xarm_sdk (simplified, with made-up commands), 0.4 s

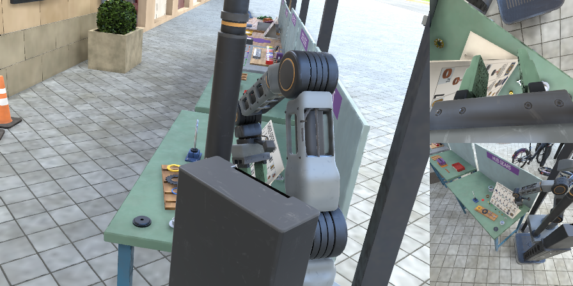R 230 299 1080, -4 -39 -92, -99 11 0, 43. Base. Camera -630 -392 1617, 66 66 -37, 73 -67 11
arm.set_servo_cartesian([230.2, 298.9, 1080.5, 179.9, -23.4, -96.1])
arm.set_gripper_position(391)
base.move(0.0, 0.0, 0.0)

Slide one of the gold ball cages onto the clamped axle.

arm.set_servo_cartesian([222.4, 216.1, 1070.6, 179.8, -30.0, -79.0])
